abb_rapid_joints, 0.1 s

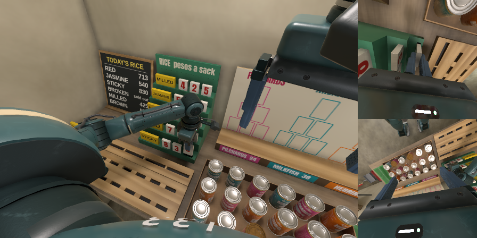R joints 123 16 -81 107 -54 97 -84, 288 3 471, 0 0 -100, 0 100 0, 110. L joints 38 40 -46 95 52 -97 138, 459 245 94, 0 1 -100, -99 -17 0, 11. Torso joints 490. Base. Head 34 43. Camera 98 47 623, 60 41 -68, 56 -83 0
T_ROB_R: MoveAbsJ [122.9,15.7,-80.8,106.9,-54.1,96.6,-84.0], vmax, fine, tool0;
T_ROB_R: g_MoveTo 110.0;
T_ROB_L: MoveAbsJ [37.9,39.5,-46.0,95.3,52.5,-97.2,137.7], vmax, fine, tool0;
T_ROB_L: g_MoveTo 11.1;
Set_torso [489.7];
Set_base [0.0,0.0,0.0];
Set_head [34.3,42.9];

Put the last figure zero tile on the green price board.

T_ROB_L: MoveAbsJ [37.7,39.5,-46.0,95.3,52.4,-97.0,137.7], vmax, fine, tool0;
T_ROB_L: g_MoveTo 7.0;
Set_base [-0.1,0.1,0.0];
